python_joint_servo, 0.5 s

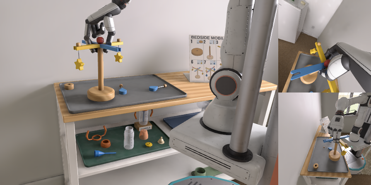R joints -13 -5 103 9 59 -59, 584 207 242, 0 1 -100, 70 72 0, 24, tips 22 41 176, 33 93 177, 10 80 178, -14 60 80, -31 59 73. Torso joints 325. Camera -208 819 431, 62 -69 -36, -73 -68 4
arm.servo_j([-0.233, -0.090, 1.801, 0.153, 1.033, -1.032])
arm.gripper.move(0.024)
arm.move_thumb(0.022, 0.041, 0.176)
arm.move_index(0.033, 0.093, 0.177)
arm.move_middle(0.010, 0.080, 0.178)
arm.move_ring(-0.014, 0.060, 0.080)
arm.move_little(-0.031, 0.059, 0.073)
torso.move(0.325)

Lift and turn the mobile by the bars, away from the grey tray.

arm.servo_j([-0.357, -0.132, 1.822, -0.167, 0.907, -0.368])
arm.gripper.move(0.009)
arm.move_thumb(0.025, 0.073, 0.165)
arm.move_index(0.032, 0.081, 0.174)
arm.move_middle(0.007, 0.061, 0.169)
arm.move_ring(-0.015, 0.061, 0.079)
arm.move_little(-0.030, 0.059, 0.073)
